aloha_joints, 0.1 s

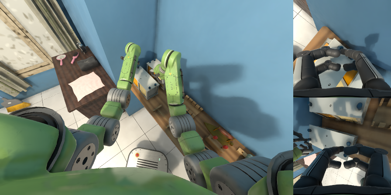R joints -21 12 52 68 136 131 -83, 608 23 1047, 41 22 -88, -45 -80 -41, 0, tips 0 0 147, 18 11 108, -18 11 108, -18 -11 108. L joints -1 33 35 44 20 -105 -150, 745 241 988, 41 22 -89, 91 -9 40, 0, tips 0 1 146, 18 -11 108, -18 -11 108, -18 11 108. Torso joints 716. Base. Camera 104 12 1549, 54 9 -84, 17 -99 0
[-0.021, 0.583, 0.608, 0.762, 0.354, -1.840, -2.619, 0.00, 0.000, 0.001, 0.146, 0.018, -0.011, 0.108, -0.018, -0.011, 0.108, -0.018, 0.011, 0.108, -0.371, 0.208, 0.900, 1.195, 2.367, 2.291, -1.441, 0.00, 0.000, 0.000, 0.147, 0.018, 0.011, 0.108, -0.018, 0.011, 0.108, -0.018, -0.011, 0.108, 0.716, 0.000, 0.000, 0.000]

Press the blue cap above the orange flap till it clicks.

[-0.021, 0.578, 0.584, 0.760, 0.335, -1.799, -2.632, 0.00, 0.000, 0.000, 0.146, 0.018, -0.011, 0.108, -0.018, -0.011, 0.108, -0.018, 0.012, 0.109, -0.370, 0.210, 0.898, 1.193, 2.368, 2.289, -1.440, 0.00, 0.000, 0.000, 0.147, 0.018, 0.011, 0.108, -0.018, 0.011, 0.108, -0.018, -0.011, 0.108, 0.716, 0.000, 0.000, 0.000]
